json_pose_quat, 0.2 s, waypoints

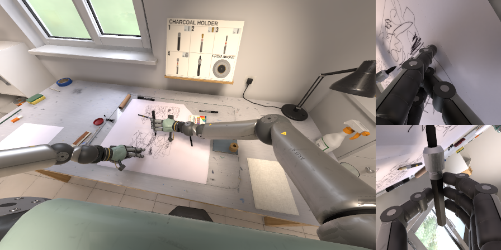R 590 270 86, 30 92 -27, -77 40 49, 11, tips 0 -15 144, 23 13 146, 0 14 147, -23 14 146. L 405 331 15, 43 -48 -77, -52 57 -64, 0, tips 0 -28 138, 23 -11 156, 0 -39 157, -23 -12 156. Base. Camera 130 13 652, 63 8 -77, 13 -99 0
{"right": {"position": [0.590, 0.270, 0.086], "rotation": [0.378, -0.280, 0.745, 0.473], "gripper": 0.011, "thumb": [0.000, -0.015, 0.144], "index": [0.023, 0.013, 0.146], "middle": [0.000, 0.014, 0.147], "ring": [-0.023, 0.014, 0.146]}, "left": {"position": [0.405, 0.331, 0.015], "rotation": [0.123, -0.339, 0.877, -0.318], "gripper": 0.000, "thumb": [0.000, -0.028, 0.138], "index": [0.023, -0.011, 0.156], "middle": [0.000, -0.039, 0.157], "ring": [-0.023, -0.012, 0.156]}, "base": [0.000, 0.000, 0.000]}

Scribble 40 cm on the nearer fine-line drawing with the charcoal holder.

{"right": {"position": [0.517, 0.290, 0.086], "rotation": [0.379, -0.280, 0.745, 0.473], "gripper": 0.000, "thumb": [0.000, -0.005, 0.141], "index": [0.023, 0.006, 0.144], "middle": [0.000, 0.005, 0.143], "ring": [-0.023, 0.009, 0.145]}, "left": {"position": [0.405, 0.331, 0.011], "rotation": [0.119, -0.340, 0.878, -0.316], "thumb": [0.000, -0.039, 0.129], "index": [0.023, -0.008, 0.155], "middle": [0.000, -0.016, 0.156], "ring": [-0.023, -0.008, 0.155]}}
